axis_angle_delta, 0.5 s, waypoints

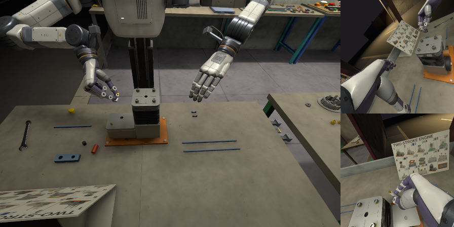R 540 -62 250, 19 68 -70, 91 -39 -14, 0, tips 15 37 124, 16 56 125, 6 45 63, -10 43 55, -22 42 50. L 547 253 272, 12 -12 -98, -69 70 -17, 96, tips 15 19 119, 21 -112 121, 4 -112 122, -12 -113 118, -28 -111 98. Base. Camera 993 80 626, -69 10 -72, 9 99 5

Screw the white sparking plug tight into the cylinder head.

right position: -2.6 9.4 4.5; rotation: 0.76 -0.52 0.39 21.9; thumb: 0.2 1.1 -0.3; index: 0.2 -0.9 -0.3; middle: 0.0 0.0 0.0; ring: 0.0 0.0 0.0; little: 0.0 0.0 0.0
left position: 0.0 0.0 0.0; thumb: 0.0 0.0 0.0; ring: 0.0 0.0 0.0; little: 0.0 0.0 0.0
base: 0.0 0.0 0.0
